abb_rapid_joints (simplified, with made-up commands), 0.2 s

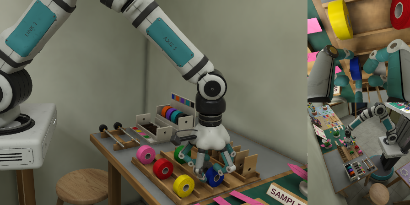R joints 14 30 103 4 43 -62, 599 -118 39, 8 3 -100, 70 71 8, 59, tips 0 -30 144, 25 -8 109, 16 22 109, -32 45 147, -26 -9 108. Torso joints 593. Base. Camera 300 -808 448, 19 94 -28, 98 -18 4
MoveAbsJ [13.7,30.4,103.0,4.0,42.6,-61.9], v10, fine, tool0;
g_MoveTo 59.1;
Set_thumb [0.0,-30.3,143.9];
Set_index [25.3,-7.9,108.6];
Set_middle [15.5,22.1,108.7];
Set_ring [-32.3,44.9,147.0];
Set_little [-25.5,-8.7,108.3];
Set_torso [593.3];
Set_base [0.0,0.0,0.0];

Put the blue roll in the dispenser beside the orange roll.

g_MoveTo 53.4;
Set_thumb [0.0,-27.3,145.9];
Set_index [25.4,-8.0,108.5];
Set_middle [15.8,21.6,108.9];
Set_ring [-29.3,39.9,147.0];
Set_little [-25.6,-8.8,108.2];
